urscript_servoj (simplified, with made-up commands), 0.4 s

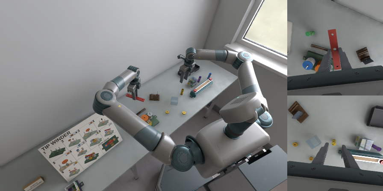R joints 101 36 -97 95 -81 89 -138, 641 -198 172, 0 0 -100, 27 -96 0, 48. L joints 113 36 -119 94 -72 75 94, 647 240 155, 0 0 -100, 70 -72 0, 25. Torso joints 651. Base. Camera -64 467 1077, 58 -25 -77, -40 -92 -1
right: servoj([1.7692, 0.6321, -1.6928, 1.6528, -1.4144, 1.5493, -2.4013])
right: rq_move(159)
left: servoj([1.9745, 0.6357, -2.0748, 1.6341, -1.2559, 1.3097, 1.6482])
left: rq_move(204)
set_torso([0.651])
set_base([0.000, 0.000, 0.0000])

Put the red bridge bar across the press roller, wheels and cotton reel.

left: servoj([1.9715, 0.6852, -2.0398, 1.7405, -1.2984, 1.3253, 1.3357])
left: rq_move(219)
